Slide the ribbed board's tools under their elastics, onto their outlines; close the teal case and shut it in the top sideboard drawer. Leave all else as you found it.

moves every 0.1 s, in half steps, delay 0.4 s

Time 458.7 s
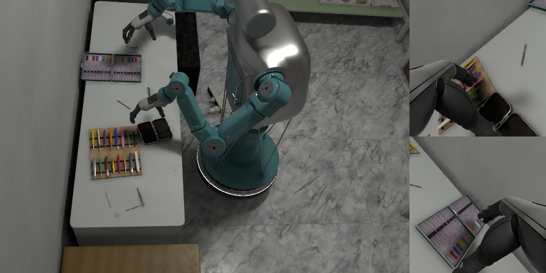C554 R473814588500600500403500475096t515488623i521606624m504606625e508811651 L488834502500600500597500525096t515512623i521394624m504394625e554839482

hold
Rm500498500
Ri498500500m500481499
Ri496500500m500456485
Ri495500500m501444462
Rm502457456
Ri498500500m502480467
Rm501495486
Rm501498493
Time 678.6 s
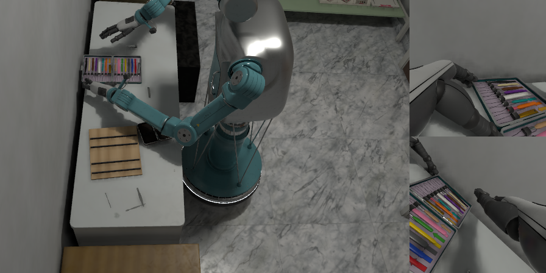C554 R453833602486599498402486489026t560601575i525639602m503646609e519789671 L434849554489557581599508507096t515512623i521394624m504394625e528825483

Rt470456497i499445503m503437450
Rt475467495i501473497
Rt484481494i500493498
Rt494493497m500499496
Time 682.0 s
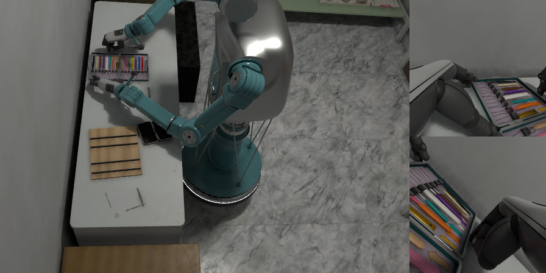C554 R438849603472596506404473490000t521544581i517547624m506543575e516800663 L442848559490558581599508507096t515512623i521394624m503393625e534830485

R500480506 Lm499500500
R500492503 Lt499500500
Lt499500500
hold
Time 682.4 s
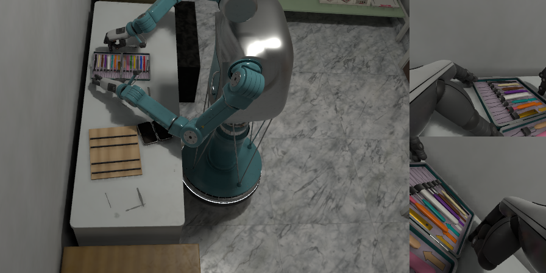C554 R439849605472596505404473490000t521544581i517547624m506543575e518798665 L443848560490557581599508507096t515512623i521394624m505394626e535830485

R497500497
R479498486
R457496474501502501500e466502466
R444492465 L499500499
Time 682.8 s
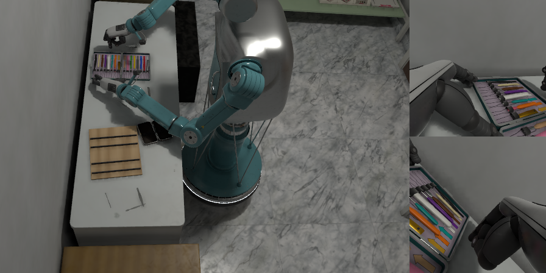C554 R439845606472596506404473490000t521544581i518547624m506543575e518797666 L443848560490557581599508507096t515512623i521394624m504394626e535830485

R439494460500502500500
R453508470
R472520482500502500500
R489526491
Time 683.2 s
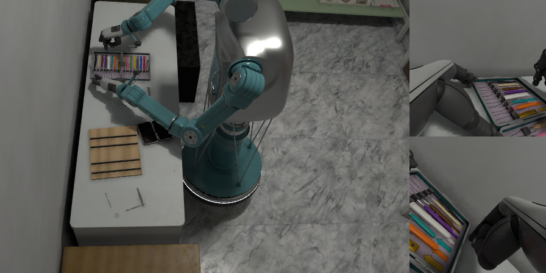C554 R432844602472596506404472490000t521544581i518547624m506543575e514797662 L443848560490557581599508507096t515512623i521394624m504394626e535830485

R498524491
R501514480
R503504470
R503502468
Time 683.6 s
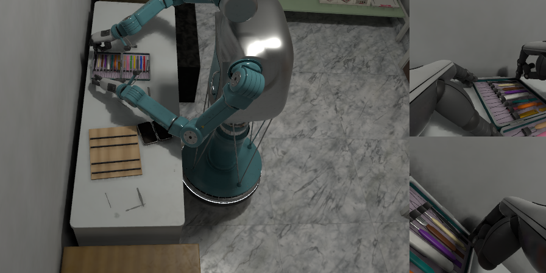C554 R424847596472596507404473492000t521544581i518547624m506543575e507799653 L443848560490557581599508507096t515512623i521394624m504394626e535830485

R501502469
R501502469
R501502472i499501500e489500483
R503504473
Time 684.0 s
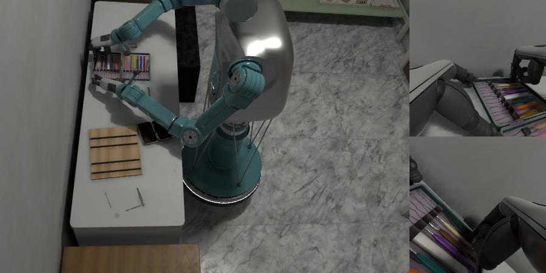C554 R424849592472596507404473492000t521544581i518547624m506543575e506802649 L443848560490557581599508507096t515512623i521394624m504394626e535830485

R502504476
R501504483i499502501
hold
Ri499503501
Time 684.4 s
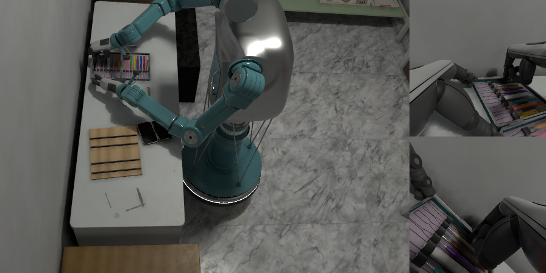C554 R424849585472596507404472492000t521544580i517547624m506543575e504802645 L443848560490557581599508507096t515512623i521394624m504394626e535830485

hold
R500502500
R500494503500500497500
R501484507499500490500
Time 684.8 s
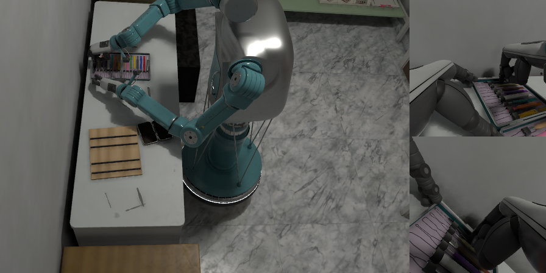C554 R425849583472596507404473492000t521544581i517547624m506543575e503803642 L443848560490557581599508507096t515512623i521394624m504394626e535830485

R500486508501500480500
R500494508504500472500i500499500
R501498507503500468500
R501498507502500466500
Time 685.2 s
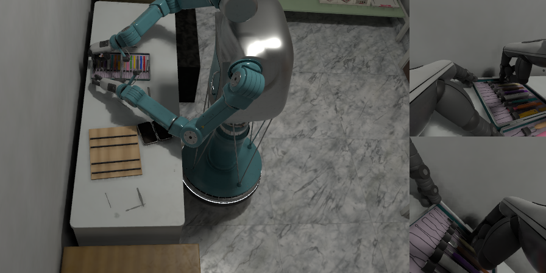C554 R425848583474596507404474492000t521544581i517549625m506543575e503803642 L443848560490557581599508507096t515512623i521394624m504394626e535830485

R501498507503500468500
R501498504501500469500
R501500504502500476500
R501504504502500485500
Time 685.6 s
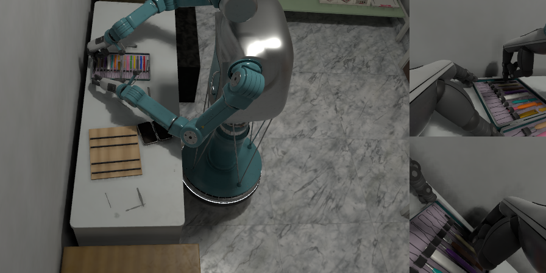C554 R426847585494599508400495491000t521544581i517548625m506543575e500798641 L443848560490557581599508507096t515512623i521394624m504394626e535830485

R500510503
R500514500
R499512501500500500500
R496506501i500499500
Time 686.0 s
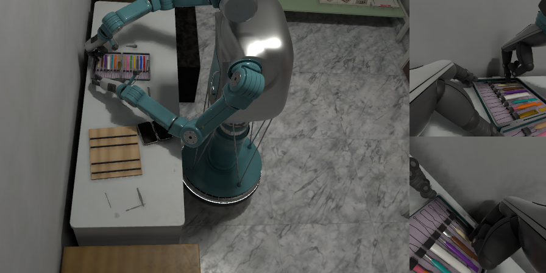C554 R427847586513599510401514491000t521544581i517548625m506543575e496794636 L443848560490557581599508507096t515512623i521394624m504394626e535830485

R494504500
R494504500i500502501
R494504500
R494502500
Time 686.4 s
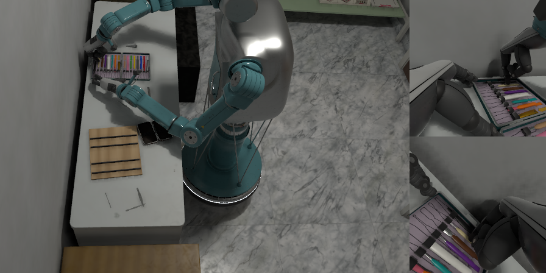C554 R426848586516598510402517491000t521544581i517546624m506543575e496794634 L443848560490557581599508507096t515512623i521394624m504394626e535830485

R497492503500500508500i499504501e502494514
R501486507499500517500i499504501
R501488513497500527500
R501496516497500532500i500499500
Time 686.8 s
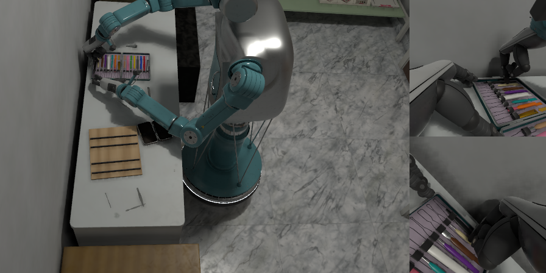C554 R425849586516598510402517491000t521544580i518545624m506543575e495794633 L443848560490557581599508507096t515512623i521394624m504394626e535830485

R501498518498500537500i500497499
R502500517498500537500i500498500
R501500516497500532500
R501500513497500527500
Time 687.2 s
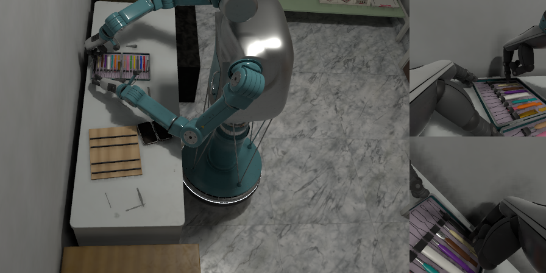C554 R425847588501600509400502491000t521544581i517549625m506543575e497795639 L443848560490557581599508507096t515512623i521394624m504394626e535830485

R501500507498500515500
hold
hold
R500504497500500500500
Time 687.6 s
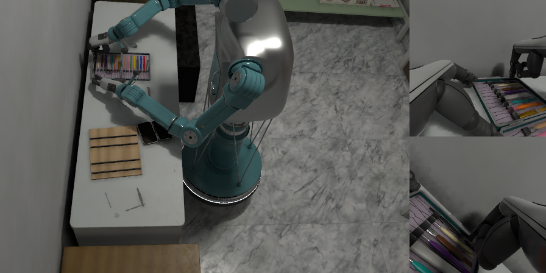C554 R424846591476597507403477492000t521544581i517547624m506543575e504799647 L443848560490557581599508507096t515512623i521394624m504394626e535830485

R500508494
R502516493
R502520490
R501514477
